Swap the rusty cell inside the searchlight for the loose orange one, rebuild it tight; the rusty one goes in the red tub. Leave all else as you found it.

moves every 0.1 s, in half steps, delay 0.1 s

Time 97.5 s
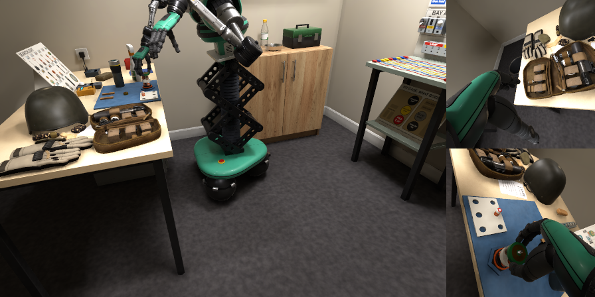C530 R387588618500600500450500413040t515520624i523575625m506576625r490540560l479540554e402497714 L443545507500600500569500573096t515512623i521394624m504394625r488393622l472396602e524552531

R502470501r500501499l500501499
R500464500
R500460500
R497462500i500497500r499501499l500501499
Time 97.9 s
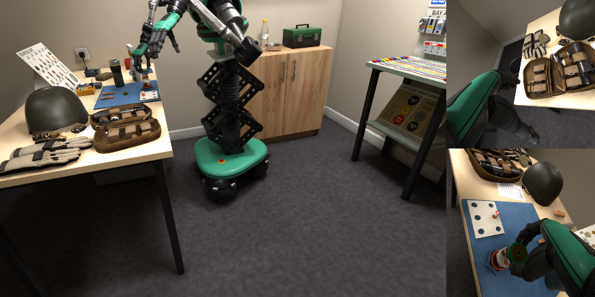C530 R387582619500600500450500413040t515520624i523575625m506576625r490541558l479541553e403494715 L443545507500600500569500573096t515512623i521394624m504394625r488393622l472396602e524552531

R473468497
R442474494e499506504
R412486491e491522492
R397504492e486528482
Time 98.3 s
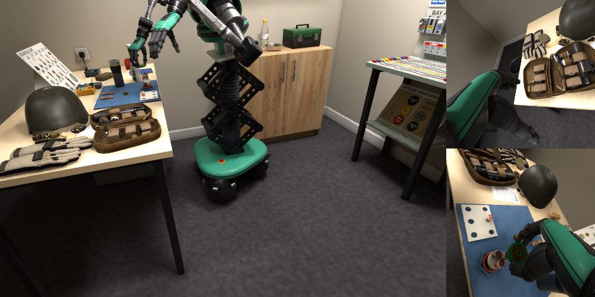C530 R379576618500600500450500413040t515520624i524575625m506576625r490542558l478541552e403494715 L444545507500600500568500573096t515512623i521394624m504394625r488393622l472396602e524552530

R402530491e484532470
R420562494499500502500e481548467
R452590497e482554469
R479606500
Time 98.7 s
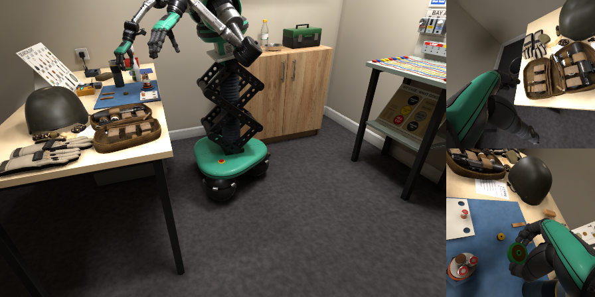C530 R361584616501600500450501413040t515520624i524575625m506576625r490542558l478541552e400502709 L443545507500600500568500573096t515512623i521394624m504394625r488393622l472396602e524552530

R494604500e489566482
R500596500e493566486
R502578501
R502554501
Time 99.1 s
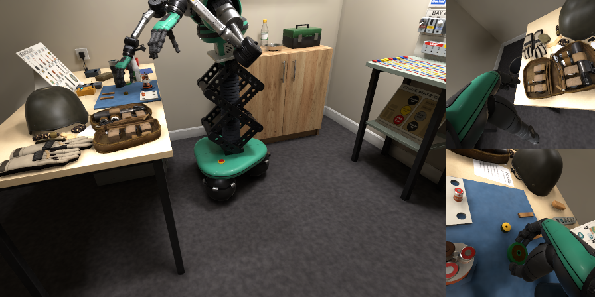C530 R360604616500600500450501413040t515520624i524575625m506576625r490542558l478541552e398514705 L443545507500600500568500573096t515512623i521394624m504394625r488393622l472396602e524552530

R502530501
hold
hold
hold
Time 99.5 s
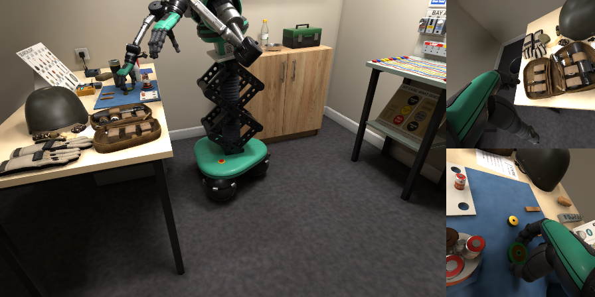C530 R360609616500600500450500413040t515520624i524574625m506575625r490542558l478541552e398517705 L444545507500600500569500573096t515512623i521394624m504394625r488393622l472396602e524552530

R500500500t500505500i500498500m500498500
R500498500t500502500i500499500m500499500
Rt500499500i500501500m500501500
Rt500498500i500501500m500501500
Rt500498500i500502500m500502500
Rt500497500i500503500m500503500
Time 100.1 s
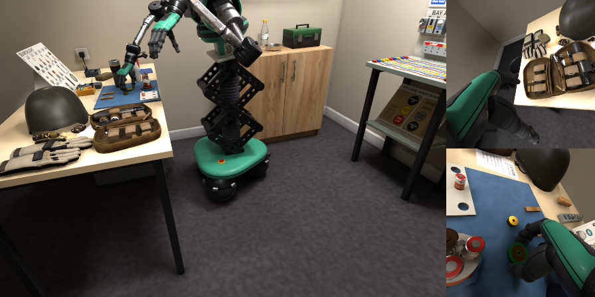C530 R360609616500600500450500413044t515518624i524576625m506577625r490542558l478541552e398517705 L443545507500600500568500573096t515512623i521394624m504394625r488393622l472396602e524552530

Rt500494500i500506500m500506500r500500501l500499501
Rm500504500r500498503l500498504
Rr501497504l500500503
Rr500499505l500500503
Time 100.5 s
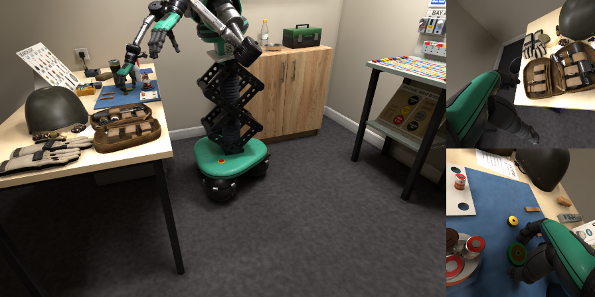C530 R360609616500600500450500413054t515512624i524582625m506582625r490540561l478540555e398517705 L443545507500600500569500573096t515512623i521394624m504394625r488393622l472396602e524552530

R500492500l500500503
R500476500r500501503l500500502
R500460500r500500502
R500456500r500500502l501500501
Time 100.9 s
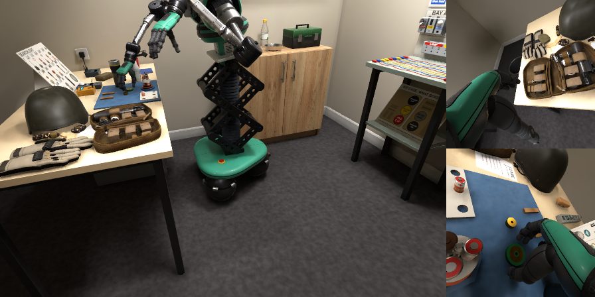C530 R360605616500600500450500413055t515512624i524582625m506582625r490540565l478540558e398514706 L443545507500600500569500573096t515512623i521394624m504394625r488393622l472396602e524552530

R502464501
hold
R502494501l500499501
hold
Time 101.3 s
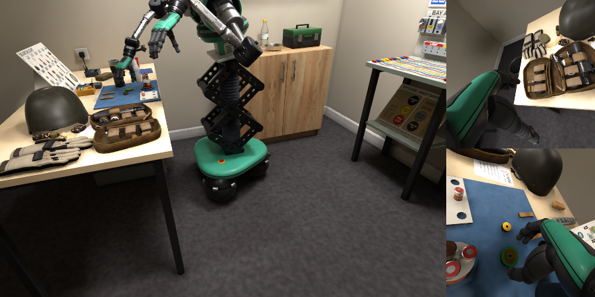C530 R360600616500600500450500413055t515512624i524582625m506582625r490540566l478539559e398512707 L443545507500600500569500573096t515512623i521394624m504394625r488393622l472396602e524552530

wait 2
Rt500497501i499504501m500497499
Rt500491501i496511501m499480490
Rt500483500i494518499m499466471
Rt500481498i493518497m500469457
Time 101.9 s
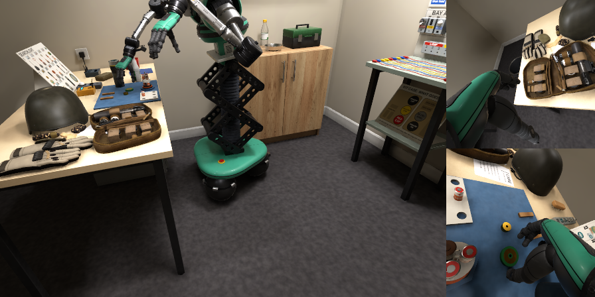C530 R360600616500600500450500413059t515502625i520594626m505559612r490540566l478539559e398512707 L443545507500600500568500573096t515512623i521394624m504394625r488393622l472396602e524552530

Rt500486498m501484466
hold
Rm500499494
Rm500500496
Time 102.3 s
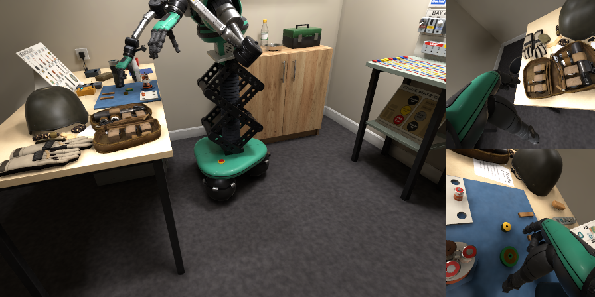C530 R360600616500600500450500413071t515488623i516605624m506543578r490540566l478539559e398512707 L443545507500600500568500573096t515512623i521394624m504394625r488393622l472396602e524552530

hold
R500476500500504500500e502480504
R500440500500508500500t500503501i499498501e503462508
R508408499500512500500t500510502i499488502e508446518
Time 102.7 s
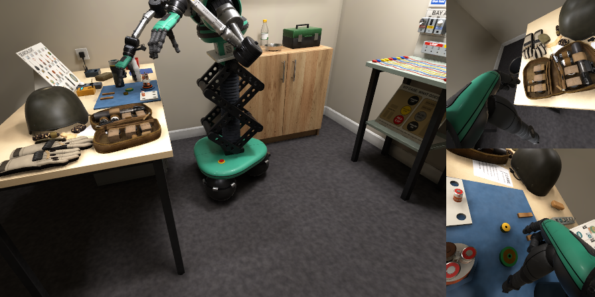C530 R360595616500600500448500414070t515489623i515605624m506543575r490540566l478539559e399509708 L443545507500600500569500573096t515512623i521394624m504394625r488393622l472396602e524552530

R524396500500514500500t501515501i500483501e513442525
R554412499500514500500t500512500i500487500e516444527
R588442500501514498500t500509500i500490500
R611474501501514498500t500510500i500489500
